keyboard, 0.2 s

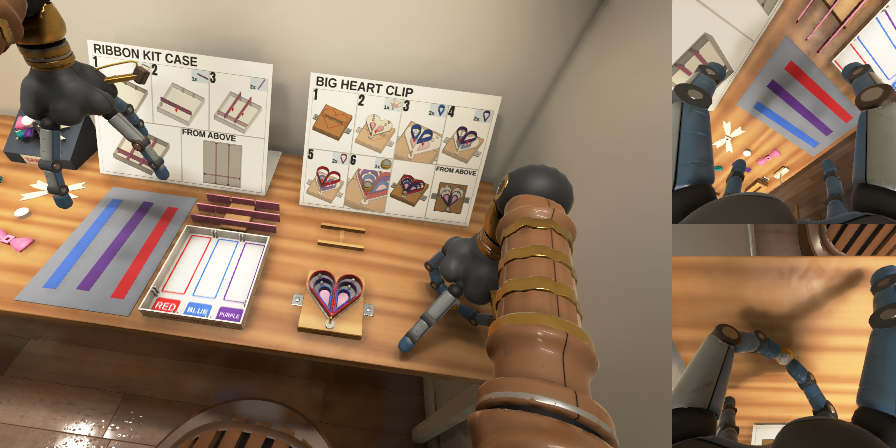R 268 537 295, 0 100 0, -62 0 78, 19, tips 0 -19 162, 136 0 165, 0 19 162, -136 0 166. L -404 409 498, 0 100 0, 98 0 -19, 195, tips 0 110 179, 110 0 179, 0 -110 179, -110 0 179. Camera 569, 6 74 67, 100 -8 0

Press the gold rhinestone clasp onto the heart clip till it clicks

R> a2 r29 e1 x15 index -4 0 2 ring 5 0 3
